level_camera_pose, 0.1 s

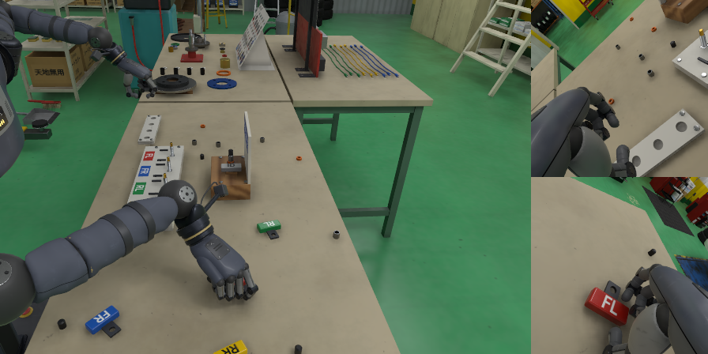R -47 621 558, 5 100 -3, 82 -6 -57, 22, tips 16 21 107, 17 73 108, 6 44 74, -10 40 67, -21 39 60. L -398 498 1287, 6 100 0, -100 6 2, 14, tips 18 -26 106, 18 -67 108, 6 -44 74, -10 -40 66, -21 -39 59. Base. Camera 621, 2 52 85, 100 -3 0
R488655390505600497582494443022t500500500i500500500m500500500r500500500l500500500 L400624572506600500400506502014t500500500i500500500m500500500r500500500l500500500 B500500500

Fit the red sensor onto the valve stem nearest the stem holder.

R488655390505600497582494443016t501505500i501495500 Lt500501501i500501500l500500499
